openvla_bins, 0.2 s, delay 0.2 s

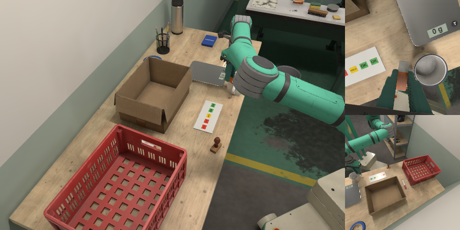R 271 -179 1303, -1 66 75, 79 -45 41, 21. Camera 953, 0 -69 -72

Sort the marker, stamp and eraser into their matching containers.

142 122 140 126 126 124 0
